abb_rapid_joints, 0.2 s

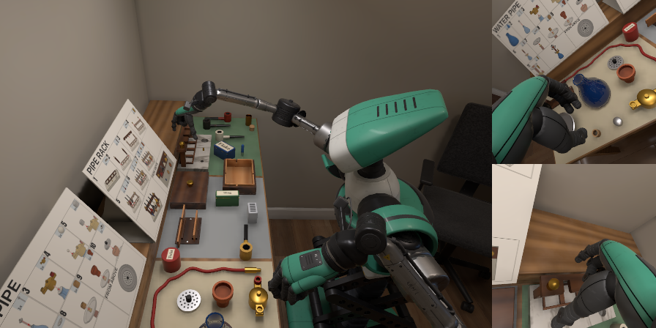R joints 113 51 -75 71 60 -82 49, 701 -390 185, 5 4 -100, 85 -53 3, 66, tips 15 -10 124, 15 97 125, 6 44 75, -10 41 66, -21 39 60. L joints 110 102 -46 128 102 -95 30, 374 361 262, 0 0 -100, -100 -1 0, 31, tips 15 -24 124, 23 -70 125, 6 -70 125, -10 -41 66, -21 -39 59. Torso joints 133. Base. Camera 511 746 867, -5 -81 -59, -100 2 5
T_ROB_R: MoveAbsJ [112.5,51.2,-75.4,70.6,60.0,-82.0,49.4], vmax, fine, tool0;
T_ROB_R: g_MoveTo 65.6;
T_ROB_R: Set_thumb [14.7,-10.1,123.6];
T_ROB_R: Set_index [15.1,97.0,125.4];
T_ROB_R: Set_middle [6.1,44.0,74.5];
T_ROB_R: Set_ring [-9.6,40.6,66.3];
T_ROB_R: Set_little [-21.0,38.7,59.8];
T_ROB_L: MoveAbsJ [109.5,101.6,-46.2,128.4,101.5,-94.7,30.1], vmax, fine, tool0;
T_ROB_L: g_MoveTo 30.7;
T_ROB_L: Set_thumb [14.8,-24.0,124.2];
T_ROB_L: Set_index [23.5,-69.6,125.4];
T_ROB_L: Set_middle [6.2,-69.8,125.4];
T_ROB_L: Set_ring [-9.8,-40.5,66.1];
T_ROB_L: Set_little [-21.4,-39.2,59.4];
Set_torso [132.8];
Set_base [0.0,0.0,0.0];

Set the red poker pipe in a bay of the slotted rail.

T_ROB_R: MoveAbsJ [113.2,55.3,-75.8,74.6,58.1,-87.8,52.5], vmax, fine, tool0;
T_ROB_R: g_MoveTo 49.0;
T_ROB_R: Set_thumb [14.7,2.9,124.6];
T_ROB_R: Set_index [15.0,85.0,125.4];
T_ROB_R: Set_ring [-9.7,40.9,65.9];
T_ROB_R: Set_little [-20.7,38.6,59.9];
T_ROB_L: Set_thumb [14.7,-24.0,124.2];
T_ROB_L: Set_index [23.5,-69.3,125.3];
T_ROB_L: Set_ring [-9.8,-40.5,66.2];
T_ROB_L: Set_little [-21.4,-39.5,59.6];
